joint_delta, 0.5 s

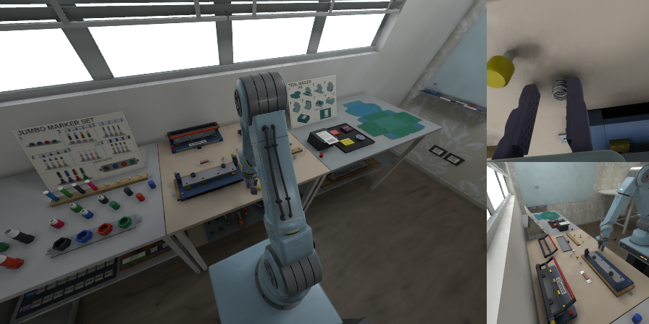R joints 2 33 -8 131 10 19 -27, 434 -60 19, 0 -1 -100, 1 100 -1, 28. Torso joints 530. Head -23 46. Camera 14 152 669, 64 -28 -72, -40 -92 0

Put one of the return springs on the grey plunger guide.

R500500500500500500500484 E500500
